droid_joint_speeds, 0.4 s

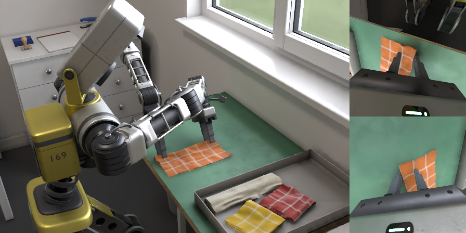R joints 94 -21 -117 43 -79 96 60, 482 41 23, 0 -43 -91, 0 -91 43, 33. L joints 107 37 -122 134 82 -40 95, 290 41 24, 0 -42 -91, 0 91 -42, 33. Torso joints 300. Base. Camera -151 -1078 875, 35 79 -50, 90 -43 -5

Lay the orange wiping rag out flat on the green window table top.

[0.04, 0.07, 0.01, 0.11, 0.01, 0.00, 0.02, 0.63, 0.00, -0.06, 0.04, -0.02, 0.01, -0.01, 0.05, 0.63, 0.000, 0.000, 0.000, 0.000]
